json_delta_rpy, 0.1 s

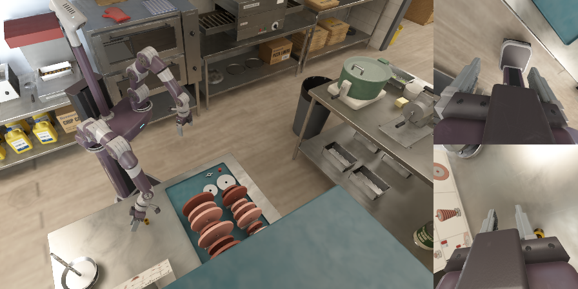R 452 -401 96, -13 -59 -80, -73 60 -33, 37. L 397 187 288, 0 0 -100, 0 -100 0, 94. Base. Camera 1130 -683 1398, -34 57 -75, 86 51 0

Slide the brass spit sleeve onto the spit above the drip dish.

{"right": {"position": {"x": 2.5, "y": 13.6, "z": -0.5}, "rotation": {"roll": 0.4, "pitch": 2.7, "yaw": 3.2}}}
